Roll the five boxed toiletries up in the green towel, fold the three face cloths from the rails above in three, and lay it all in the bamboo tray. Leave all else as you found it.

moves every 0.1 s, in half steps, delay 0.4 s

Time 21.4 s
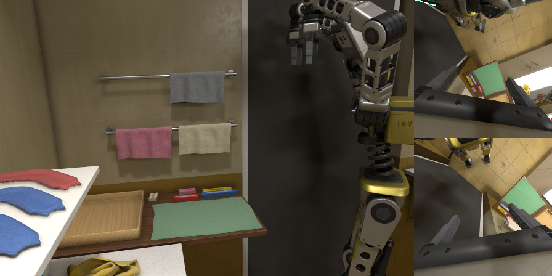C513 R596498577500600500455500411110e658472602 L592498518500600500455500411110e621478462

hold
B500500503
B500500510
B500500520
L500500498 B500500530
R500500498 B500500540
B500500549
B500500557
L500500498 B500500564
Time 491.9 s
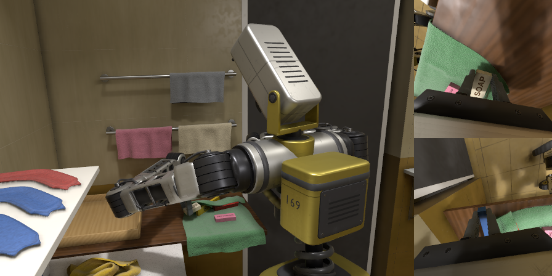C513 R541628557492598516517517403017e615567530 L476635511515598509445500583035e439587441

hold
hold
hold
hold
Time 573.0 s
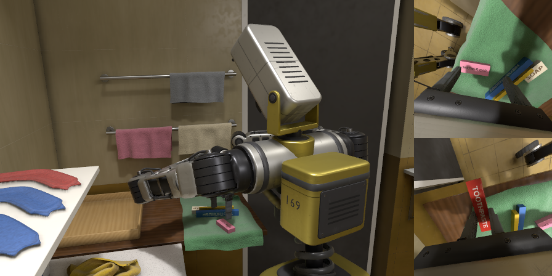C513 R530626545500600506514506401025e601567531 L510630497500600500452500588095e450586457

hold
L500500500
hold
hold
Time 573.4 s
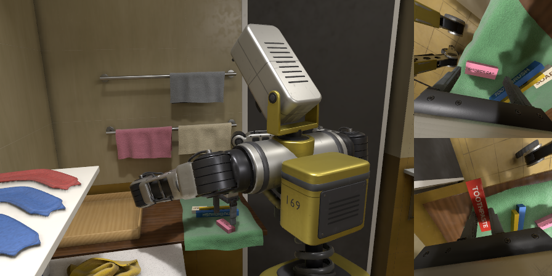C513 R530626545500600506514506401025e601567531 L511633495500600500449500586095e451588457

L502504501
L503508499
L506514499500498500500
L506516499500498500497
L503518499
L502520501
L500520500
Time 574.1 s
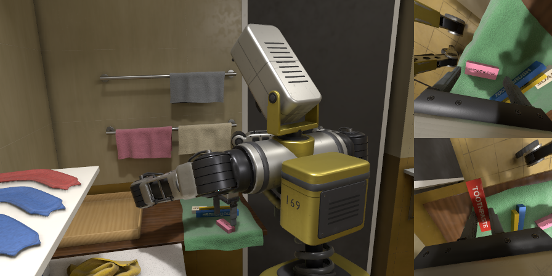C513 R530626545500600506514506401025e601567531 L512635495500600500449500586095e451589457

L500516500
L500512500
L500508500
L500504500
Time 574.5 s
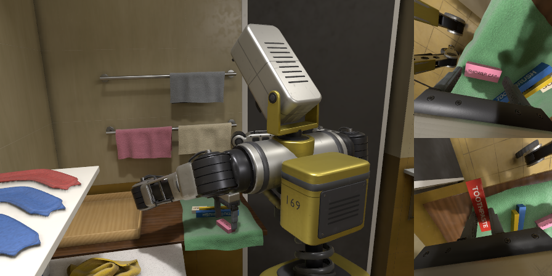C513 R530626545500600506514506401025e601567531 L513639495500600500448500586092e452591456

hold
hold
hold
hold
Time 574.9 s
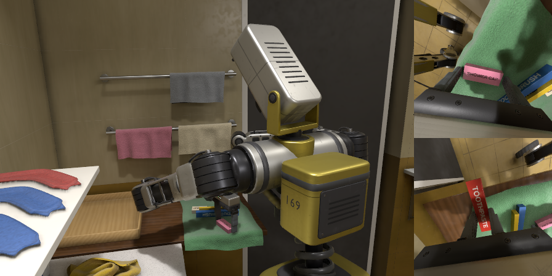C513 R530626545500600506514506401025e601567531 L513641495500600500448500586092e452592456

hold
L501500498
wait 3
L500500500500500500495
hold
hold
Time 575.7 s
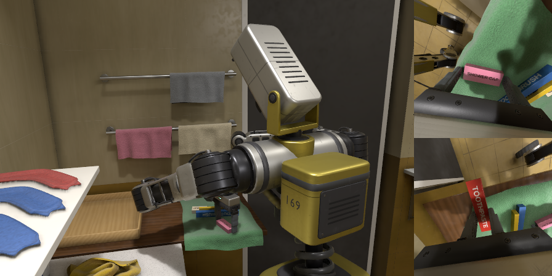C513 R530626545500600506514506401025e601567531 L513641495500600500448500586092e452592456

L500500500500500500495
hold
L500500500500500500495
hold
L500500500500500500495
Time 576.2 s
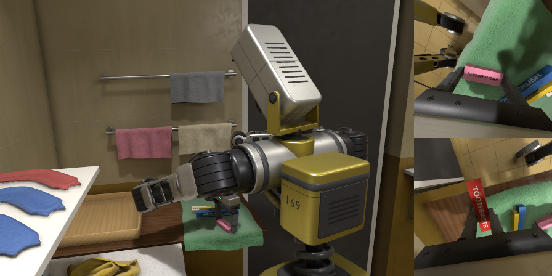C513 R530626545500600506514506401025e601567531 L513641495500600500448500586087e452592456

hold
L500500500500500500495
hold
L500500500500500500504
hold
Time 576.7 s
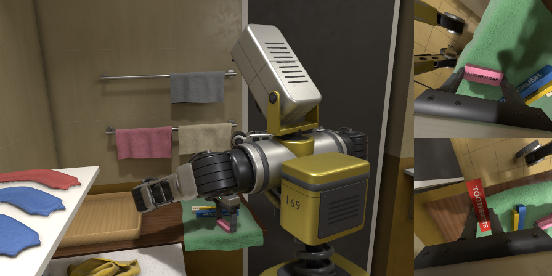C513 R530626545500600506514506401025e601567531 L513641495500600500448500586078e452592456

hold
R503500502 L500494500
R507500504 L500484500
R511500505 L499476502
R511500505 L499472502
R513500506 L498474503502496501500
R514500507 L498478506500490500500
R514500507 L500482514500480500500
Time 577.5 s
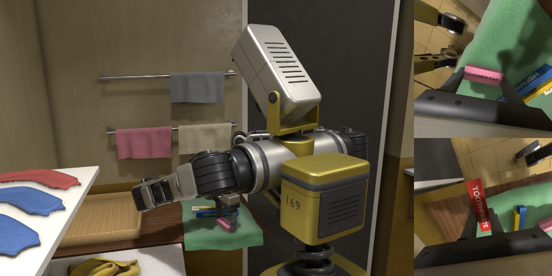C513 R531626546500600506514506401025e602567531 L512638495500600500448500585078e452591456

R513500506 L497484522500472500500
R513500506 L496488531500468500500
R513500506 L495490540500466500500
R513500506 L495492543501464498500
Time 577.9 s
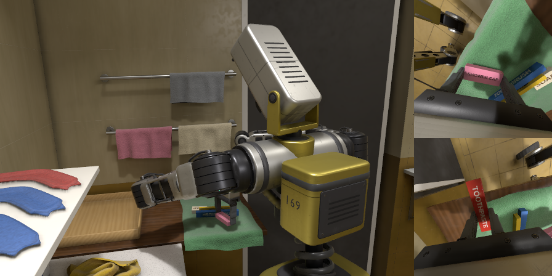C513 R534626547499600506514506401025e605567531 L512633496500600500442500581078e452589458

R511500505 L494494544501464498500
R511500505 L495496543500466500500
R510500507 L496498541502466501500
R510500507 L498500542502466501500
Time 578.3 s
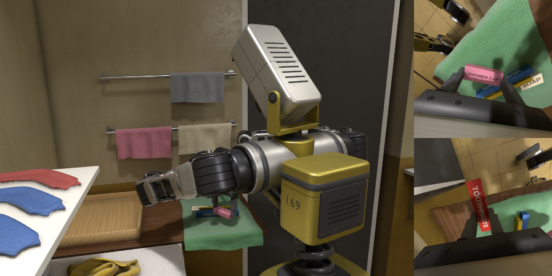C513 R536626549500600506514506401025e607567531 L511631503500600500426500567078e454589460

R509500504 L497500544500466500500
R509500504 L497500547500466500500
R509500504 L499500545500466500500
R507500504 L499500540502466501500
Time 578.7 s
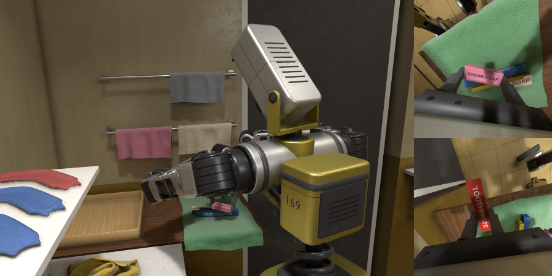C513 R539626550500600506514506401025e609567531 L510631513500600500409500542078e459588464

R505500503 L499502538503468499500
R505498503 L500504532501472498500
R506498502 L502508526500476500500
L502512518502482501500
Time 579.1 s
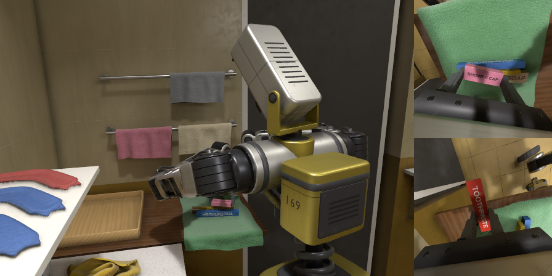C513 R540626551500600506514506401025e611567531 L510631522500600500402500521078e463588468

R502500501 L501518513502488501500
L500516507500492500500
L501512506500494500500
hold
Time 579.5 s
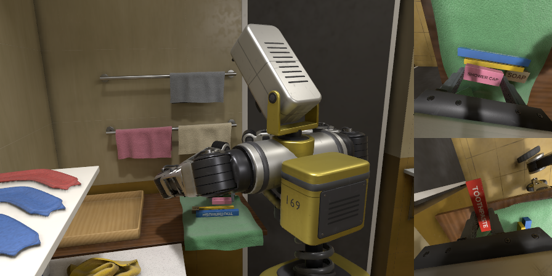C513 R541625551500600506514506401025e612567531 L510632528500600500400500501078e467587470

hold
hold
L498506499
L497510498
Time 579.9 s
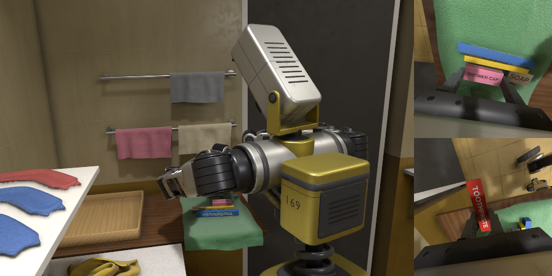C513 R542625551500600506514506401025e612567531 L511635530500600501400500495078e469588471

L495514497
L495516497
L495518497
L494518498
L498514499
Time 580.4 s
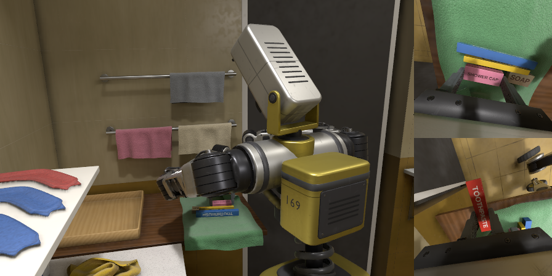C513 R542625551500600506514506401025e612567531 L510636529500600501400500495078e469589470

L500510500
hold
L500502500
hold
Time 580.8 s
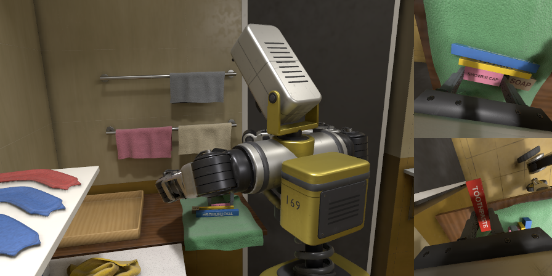C513 R542625551500600506514506401025e612567531 L509640529500600501400500495078e468591469

hold
hold
L500500500500500500510
L500500500500500500506
hold
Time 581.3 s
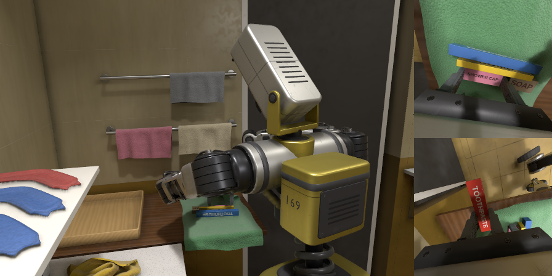C513 R542625551500600506514506401025e612567531 L509641529500600501400500495078e469591469

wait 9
L500492500
L500484500e495486504
L500474500
L500468500
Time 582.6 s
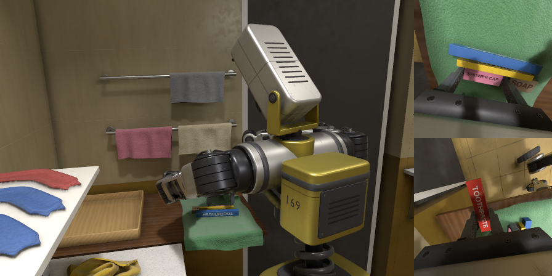C513 R542625551500600506514506401025e612567531 L509641529500600501400500495084e469591469

L500468500498502499500
L497472501498506499494
R497500498497502501500 L488474499500518500500
R493500496 L478478497500528500495
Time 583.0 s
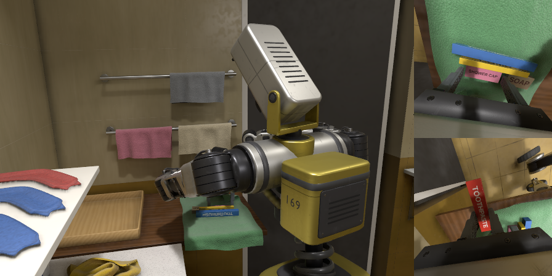C513 R542625551500600506514506401025e612567531 L509637529500600501400500495084e468589470

R490500493 L465482495500532500500
R487500491 L455484496500534500495
R482500488499502502500 L449486497500536500500
R479500488497502501500 L447490496498534499496
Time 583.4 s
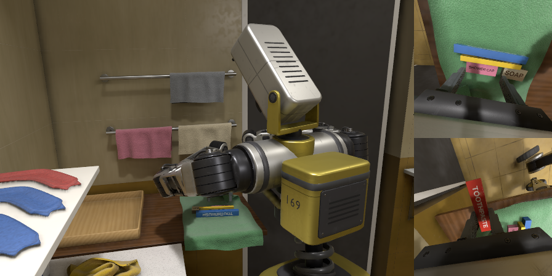C513 R541626551499600504513504401025e611567531 L507631529500600500400500505072e467586470

R477500487498502499500e479492503 L449492497498534499500
R476500486498502499500e477496502 L451494498500534500495
R473500482497504501500e476502500 L455496499500534500500
R470502480497504501500e473500501 L457500500500534500496
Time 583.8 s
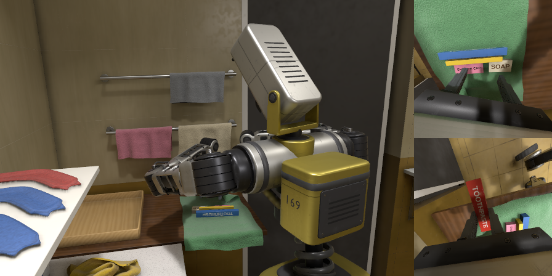C513 R538626549499600504512504401025e609568531 L498628528501600500405500530063e461583468

R465504476498504499500e468500500 L458502501500534500500
R459502475498504499500 L456500501500534500495
R456500473499504502500 L457496502502534501500
R455504470499504502500 L459498504501534503496
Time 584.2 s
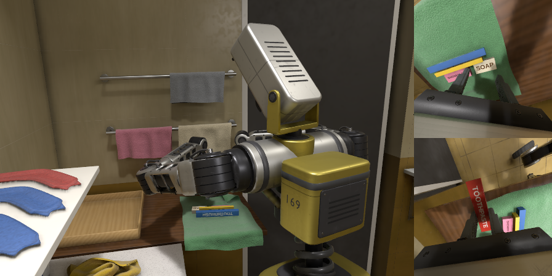C513 R532626546499600502510502401025e604567531 L488627527501600500415501553054e455581464

R454504471497504501500 L463500504500534500500
R454504471497504501504 L465500505500534500494
R451504472498504499500 L467500509500534500500
R449504472500502500500 L471500514500534500495
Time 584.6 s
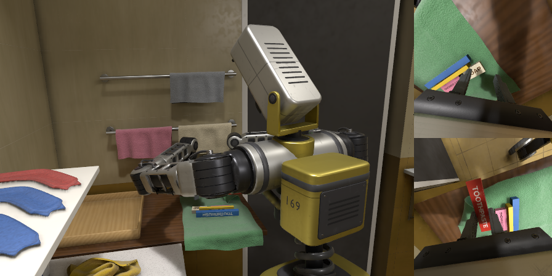C513 R524626540499600501507501400025e597568531 L478626528501600500431500572045e451580462

R449506472 L472502520500534500500
R449508472 L472502520500534500495
R455508477 L479502517502534501500
R465510481 L483502515502530501500
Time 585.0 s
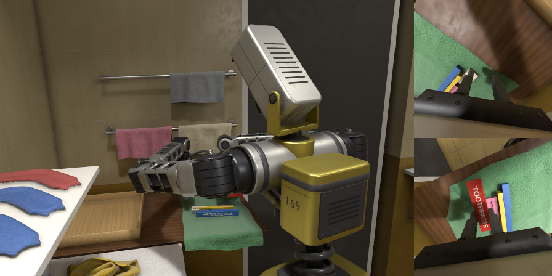C513 R513627534500600499504499400025e587569530 L471626530501600499452501587034e450578461

R476510486 L489502512500520500500
R484512492 L494502508500510500500
R492510497 L498504503
R497508498 L499502502500502500500
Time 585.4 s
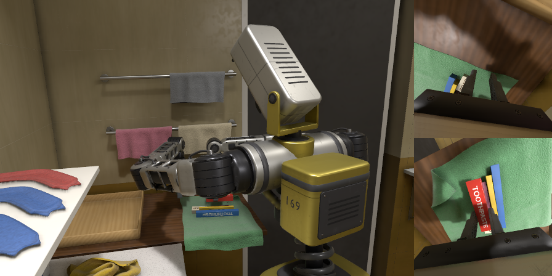C513 R503629529500600499505499400025e576570526 L466627533501600500475500597030e451576463

L500502500500502500500
hold
hold
hold
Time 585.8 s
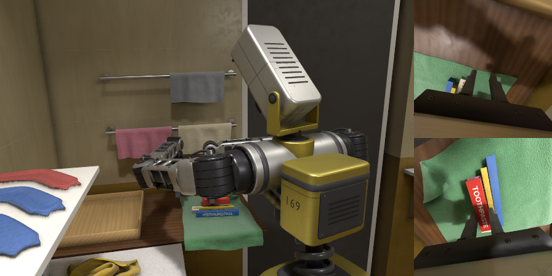C513 R500631527499600500504500400025e573572525 L465628535501600500482500598030e452576464

R501500503
R499500504
R499502504
R500504500
R500506500
R500510500
